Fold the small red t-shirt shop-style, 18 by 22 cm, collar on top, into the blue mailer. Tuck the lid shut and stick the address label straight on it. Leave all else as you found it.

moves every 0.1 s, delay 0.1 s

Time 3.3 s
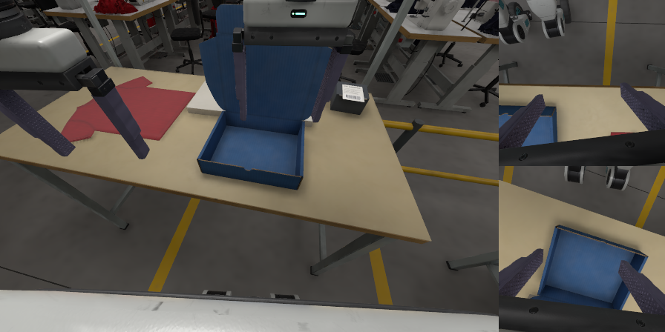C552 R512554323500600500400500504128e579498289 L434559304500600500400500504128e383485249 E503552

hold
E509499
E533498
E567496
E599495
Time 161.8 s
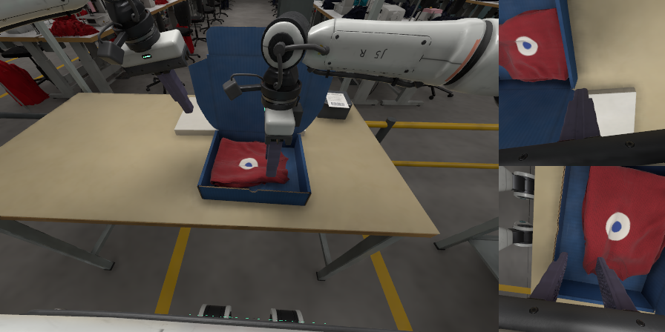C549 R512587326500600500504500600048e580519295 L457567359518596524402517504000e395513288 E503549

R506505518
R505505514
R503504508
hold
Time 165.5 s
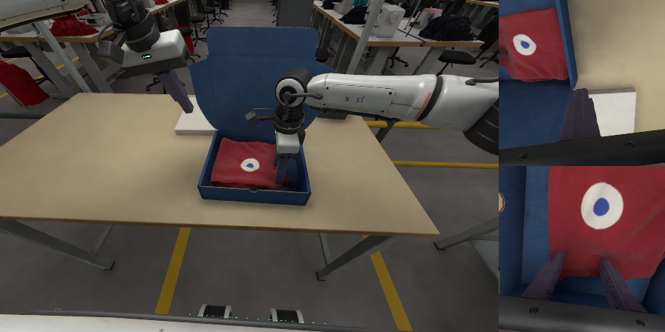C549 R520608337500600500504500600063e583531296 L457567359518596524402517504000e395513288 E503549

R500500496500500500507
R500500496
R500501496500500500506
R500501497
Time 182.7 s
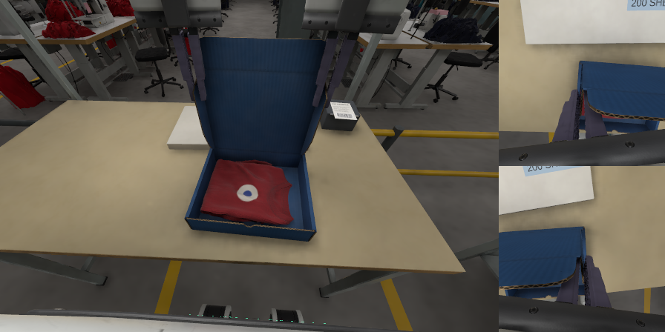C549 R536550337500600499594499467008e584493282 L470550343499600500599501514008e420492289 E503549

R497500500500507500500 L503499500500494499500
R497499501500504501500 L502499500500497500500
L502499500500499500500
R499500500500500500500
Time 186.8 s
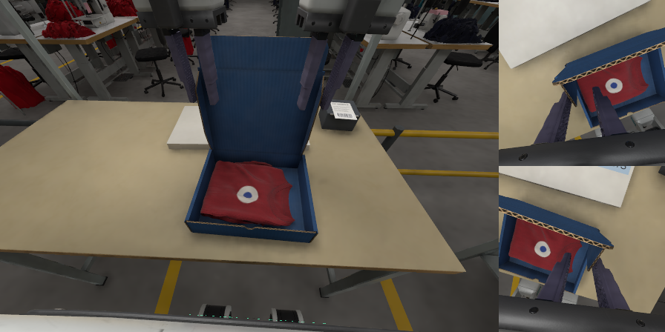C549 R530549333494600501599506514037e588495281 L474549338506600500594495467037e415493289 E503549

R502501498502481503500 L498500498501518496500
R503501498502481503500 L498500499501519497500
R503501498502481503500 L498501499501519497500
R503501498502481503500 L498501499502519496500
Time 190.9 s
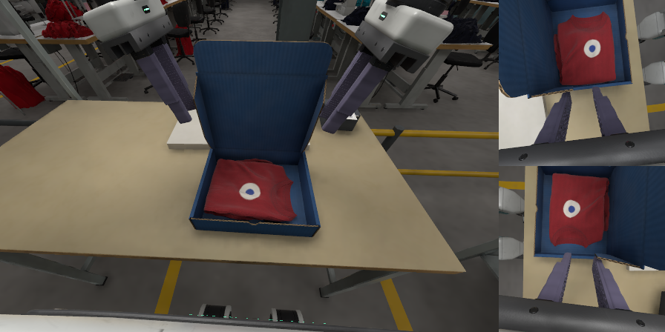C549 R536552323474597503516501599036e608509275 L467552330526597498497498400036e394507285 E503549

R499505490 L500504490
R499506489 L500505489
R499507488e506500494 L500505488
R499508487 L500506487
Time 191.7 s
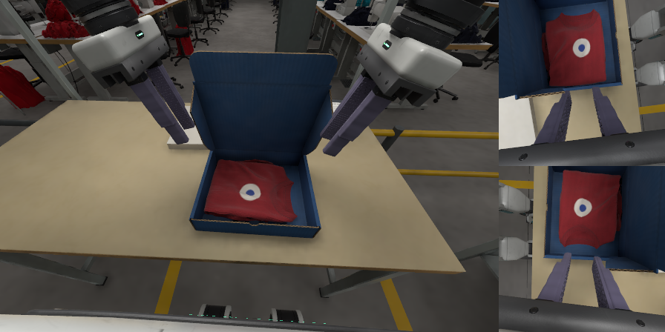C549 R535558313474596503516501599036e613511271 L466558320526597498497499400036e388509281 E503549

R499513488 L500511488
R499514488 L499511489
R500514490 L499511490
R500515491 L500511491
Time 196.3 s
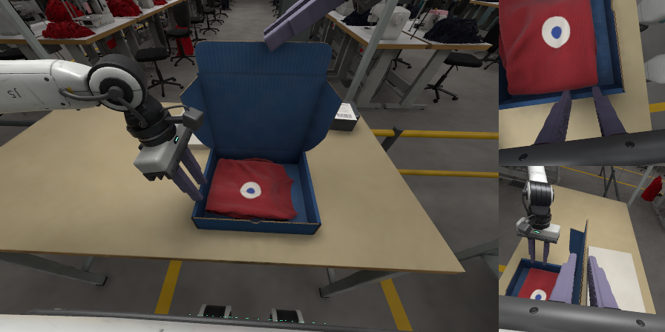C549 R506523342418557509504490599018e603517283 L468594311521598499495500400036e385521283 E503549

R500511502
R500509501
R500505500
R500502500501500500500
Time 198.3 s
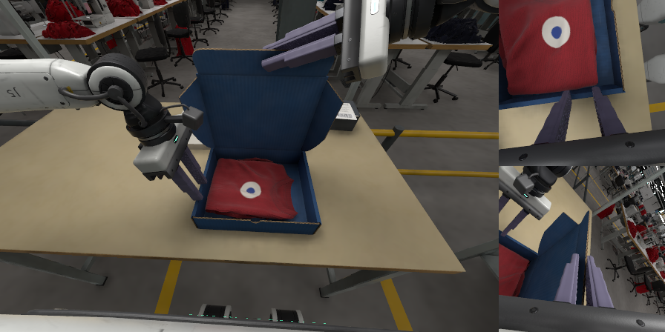C549 R505529339420540544503430571012e619524270 L468594311521598499495500400036e385521283 E503549

R501506499518501499500
R500506498518501500508e508505489
R500506499517500499500
R500507499517500499500
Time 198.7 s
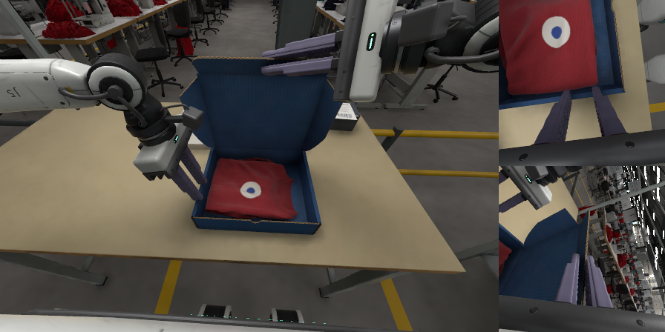C549 R505530337420528554503413549010e623527265 L468594311521598499495500400036e385521283 E503549

R500507499517500499500
R500507499517500499500
R500507500517500500500
R500507500517500500500
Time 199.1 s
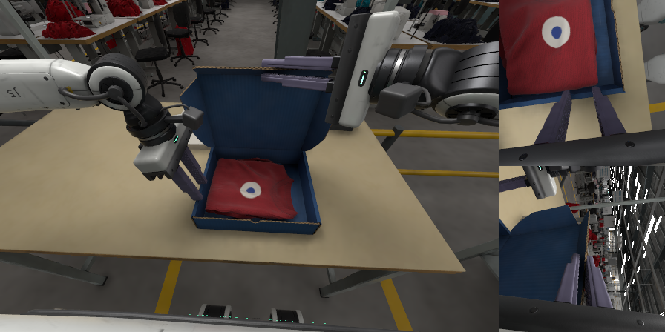C549 R505532336421514559501403524010e625533262 L468594311521598499495500400036e385521283 E503549

R500507500516500499500
R500507501516500499500
R500507502515500500500e496539496
R500506502515500500500e492541496
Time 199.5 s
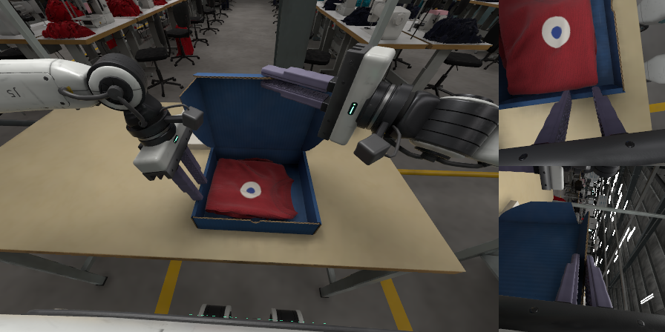C549 R505534335420500561500400499010e625547261 L468594311521598499495500400036e385521283 E503549

R500506503514501500500e492538495
R500506503514501500500e491535494
R500506503513500500500e489533494
R500505503512500500500e489530494
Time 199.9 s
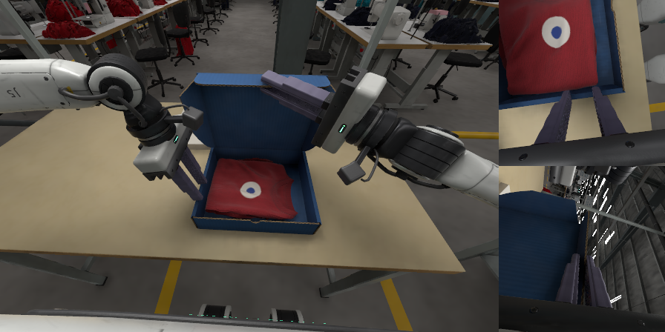C549 R505536335420487559499403477010e622562259 L468594311521598499495500400036e384521283 E503549

R500505503511501500500e490526494
R500504504510501500500
R500504504509500500500
R500503502508500500500
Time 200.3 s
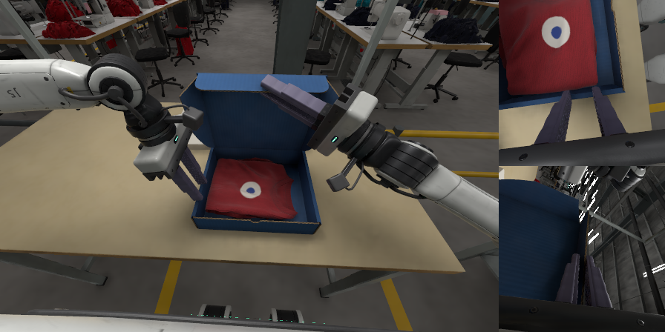C549 R505538335420477556498408461010e618573256 L468594311521598499495500400036e385521283 E503549

R500502502505500500500
hold
R500501501
hold
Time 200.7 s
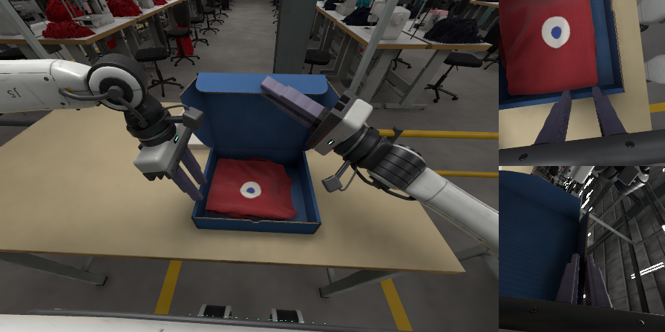C549 R505539335420473554498411454010e617576255 L468594311521598499495500400036e385521283 E503549

R500501501499500500510
R500499501493500501500
R500497500487500501506
R500497500485500501500e505488504
R500497500484500501503 L500502500
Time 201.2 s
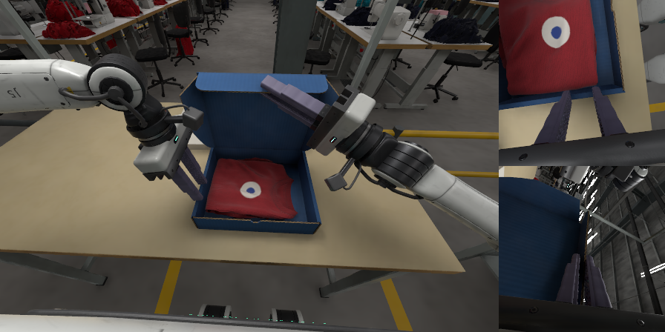C549 R505538335421479557498407463015e619572256 L468594311521598499495500400036e385521283 E503549

R500497500484500501500e504488506
R500497500484500501505
R500497500484500501500
R500497500484500501503
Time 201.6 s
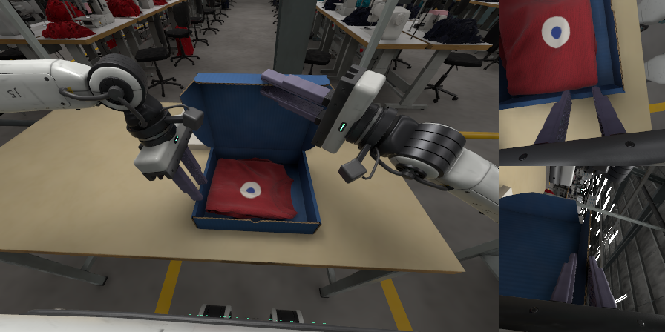C549 R505537335421492561500401487021e620567259 L468594311521598499495500400036e385521283 E503549

R500497500484500501500
R500496500484500501503
R500496500484500501500
R500496500484499500503
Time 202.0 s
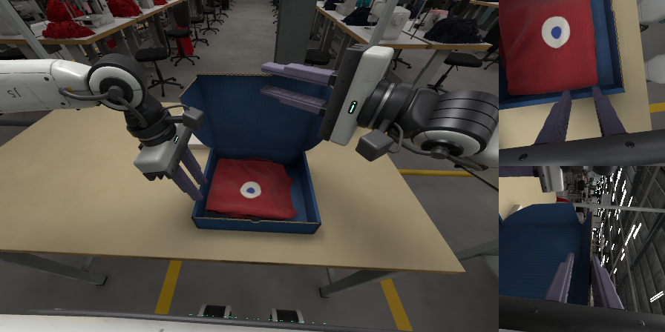C549 R505535335421506561501401512027e621559263 L468594311521598499495500400036e385521283 E503549

R500496500484499500500
R500495500485500501500
R500497500491500501500
R500499500
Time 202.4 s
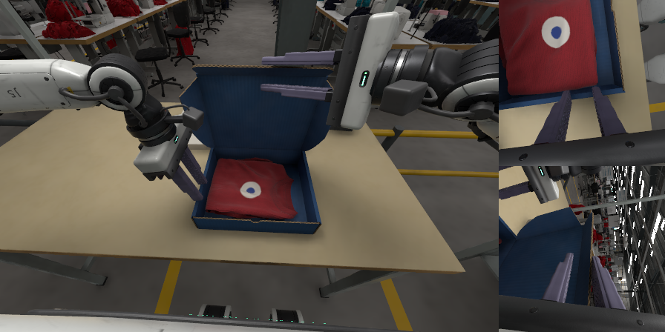C549 R505533335420520557502407536030e620553268 L468594311521598499495500400036e385521283 E503549

hold
hold
R503498497 L499497500
R506495494 L498492500
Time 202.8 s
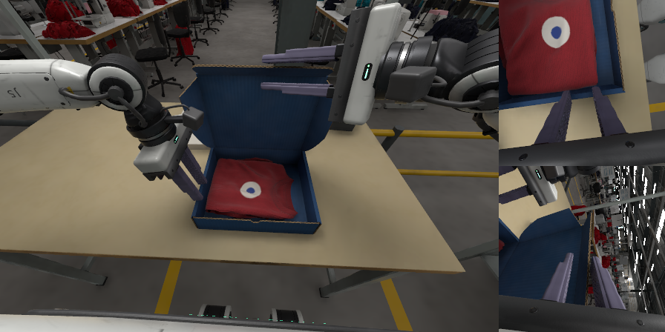C549 R505533334420521556502407538030e620552268 L468594311521598499495500400036e385521283 E503549

R508493492499500498500 L497486500
R509493492497499496500 L496484500e497492495
R511493493495499495500 L495484501500502500500e497493495
R514493493495499494503 L494483501500504500500e497494495
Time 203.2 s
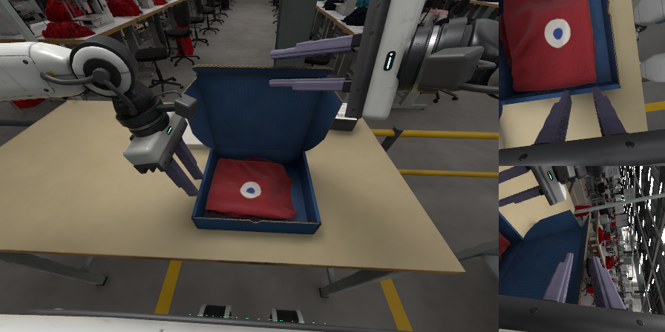C549 R509530331421526555498409541030e622549266 L466588311521598499494500400036e384519281 E503549

R515493492494498492500 L493482502500505500500
R516493492494498491505 L492481503501507500500
R518495494493498491500 L492481504501508500500
R520496495493498491504 L491480505501508500503
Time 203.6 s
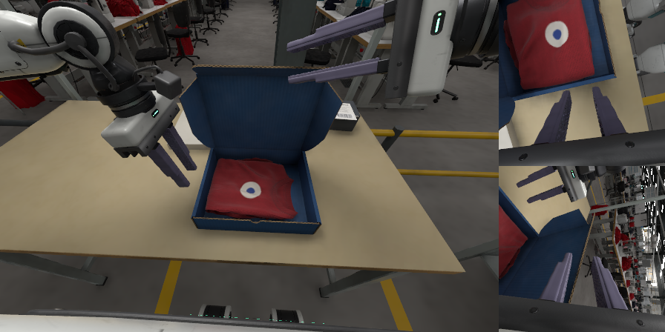C549 R516527328424540550486414548035e623543265 L463580312521598498485501401036e382517279 E503549

R521495496493498491500 L490480507501509500500
R521496497493498491500 L489480508500509500504
R522497499492498490500 L489480510500509500500
R523499500492498490504 L489480511501509500500
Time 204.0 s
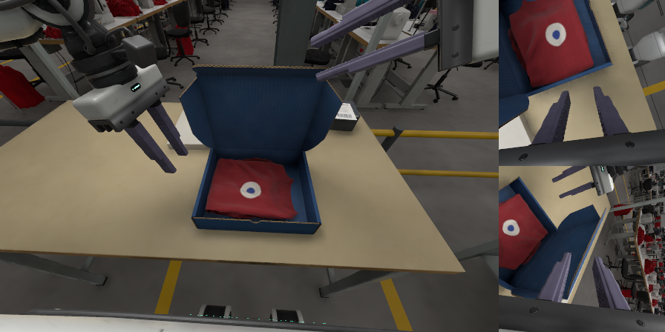C549 R525525326429556543473422557037e622537267 L458571315521598496472502404040e382516278 E503549

R524500502492497490500 L490480513501509500500
R524500504492497490503 L490481514501509500504
R523502507492498489500 L490483516501509500500e507491503
R522504509492498489500 L491483518501509500500e508493505
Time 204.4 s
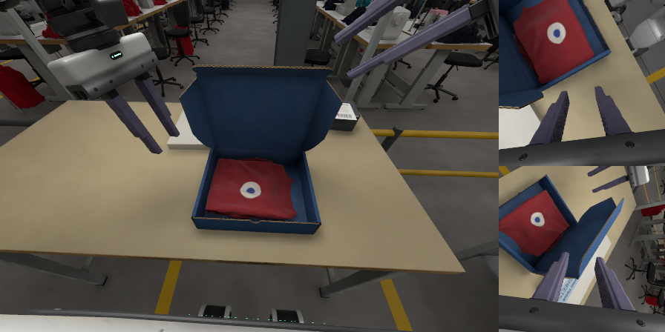C549 R536525327437571532460435564044e619531270 L454562321521598494459504409044e383514279 E503549

R521505512493498490500 L493483519501509500500e511494508
R519507514493498490505 L495486520501509500503
R516509515492498489500 L497487522501510500500
R512511516492498489500e483482512 L499488523501509500500
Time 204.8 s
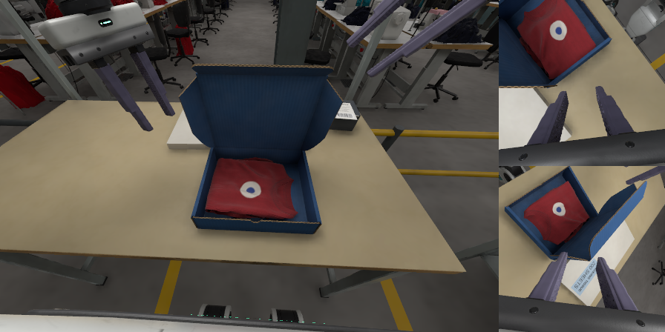C549 R545527333448583520448450570049e613525276 L451555330520598492446505416047e387511282 E503549

R508513517493498490500e484480509 L501489523501509500500
R505514517493499490500e482480509 L504490522502509500503
R501516515494499490500e480484511 L507493521502508501500
R497517513494498491500e479486511 L510494519501508501500
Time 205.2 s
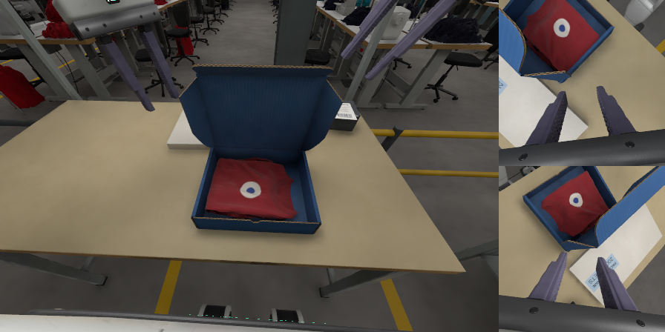C549 R548533340461592508439468573049e605517281 L452550340519598491435506424050e396509288 E503549

R495517510494498492500e479486510 L513496517501508500500
R494516508494499492500e479489509 L515497515501507500500
R492515506495499492500e478490510 L515498511501505500500
R492515504495498492500e479490507 L517499508501504500500
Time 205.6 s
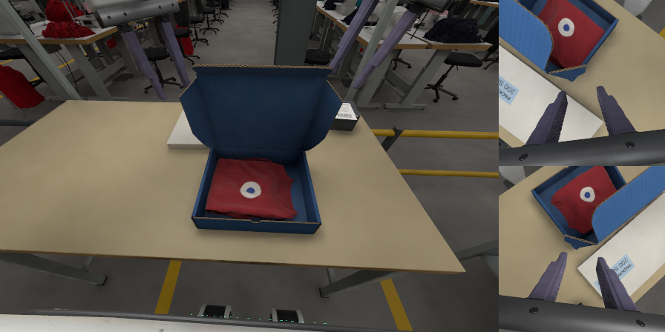C549 R545541344473596498434483573049e596512286 L458548347518598490427506432050e407507293 E503549

R492513502496498494500e483491505 L517500504
R492512501497499496500e488494503 L516500501
R493511499e496498501 L514500500
R494509499 L512501499
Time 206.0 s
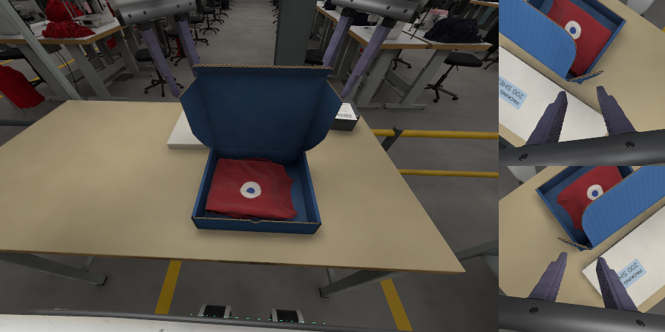C549 R542546345481598492431493573049e588508289 L465548348517598490425507434050e413507296 E503549

R497506499 L507501498
L503500499
hold
hold
R498500498 L501500497501500500500
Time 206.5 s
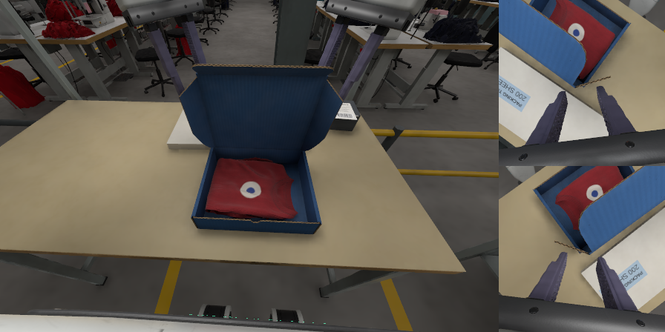C549 R541548344481598492432493573049e588508289 L467548348518598490425507434050e415506296 E503549

R496500495501500500500 L503501494
R494500494 L505500494
R493500495 L506500495
R492501496 L507500495
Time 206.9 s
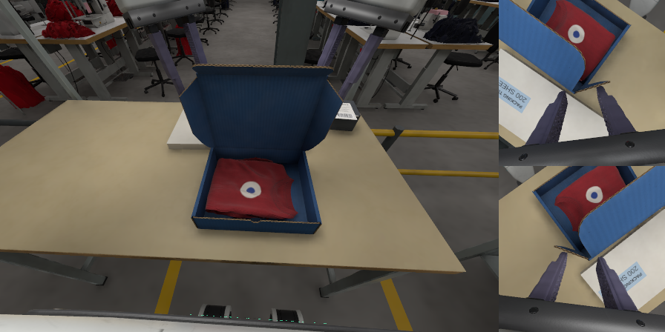C549 R539548343481598493432492573049e590508288 L469548346518598491425507434050e414506296 E503549

R491501497 L508501495
R491500497 L509500496
R492500498 L508500498
R493500500 L507500499
